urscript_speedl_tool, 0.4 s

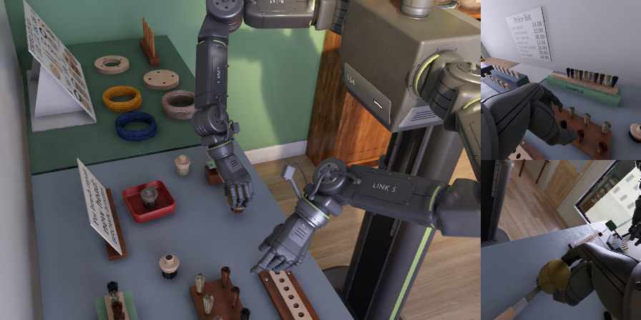R 38 789 891, -1 100 0, 68 0 -73, 40, tips 2 15 103, 17 68 105, 5 67 105, -10 57 101, -23 63 92. L 74 678 595, -52 84 16, 29 -1 96, 29, tips 13 -11 104, 13 -68 105, 5 -36 62, -9 -34 55, -18 -33 50. Base. Camera 1707, 3 60 80, 100 -6 0

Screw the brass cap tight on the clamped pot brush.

speedl(in_tool([-0.001, -0.001, 0.001, 0.00, 0.00, 0.44]), a=5) # right
rq_move(195) # right
set_thumb([-0.016, -0.007, 0.008]) # right
set_index([0.002, 0.006, 0.002]) # right
set_middle([0.000, 0.005, 0.003]) # right
set_ring([-0.001, 0.013, 0.003]) # right
set_little([0.000, 0.000, 0.000]) # right
speedl(in_tool([0.000, 0.000, 0.000, 0.00, 0.00, 0.00]), a=5) # left
rq_move(164) # left
set_thumb([0.000, 0.000, 0.000]) # left
set_index([0.000, 0.000, 0.000]) # left
set_middle([0.000, 0.000, 0.000]) # left
set_ring([0.000, 0.000, 0.000]) # left
set_little([0.000, 0.000, 0.000]) # left
set_base([0.000, 0.000, 0.002])
